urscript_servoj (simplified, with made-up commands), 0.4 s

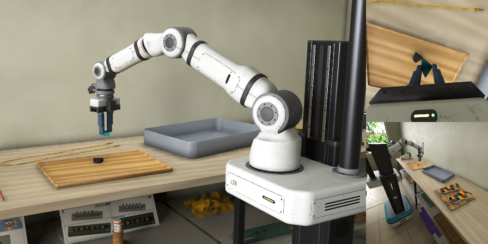R joints 67 57 56 0 66 1, 335 -659 127, 0 -1 -100, -93 -36 0, 27. Torso joints 507. Base. Camera 923 1004 492, -48 -86 -19, -87 48 1
servoj([1.1770, 0.9997, 0.9755, 0.0022, 1.1581, 0.0209])
rq_move(192)
set_torso([0.507])
set_base([0.000, 0.000, 0.0000])

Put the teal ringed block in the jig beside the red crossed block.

rq_move(200)
set_base([-0.089, 0.000, -0.0001])
